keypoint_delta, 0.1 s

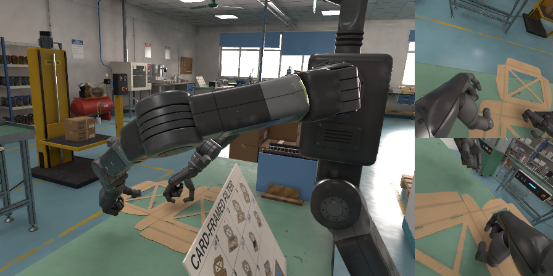R -82 474 963, 3 99 -17, -99 1 -10, 15, tips 17 26 106, 17 68 108, 7 43 74, -10 40 65, -22 40 58. L -227 406 829, 47 62 63, 86 -50 -14, 28, tips 16 -17 107, 16 -77 107, 6 -43 75, -10 -40 66, -21 -39 59. Base. Camera 502, 1 23 97, 100 -4 0

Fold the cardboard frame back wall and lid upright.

R463499524499501500499500500t500500500i500499499m500500500r500500501l500500501 L500500500504497499496502500t500500500i500501500m500500500r500500500l500500500 B500500500
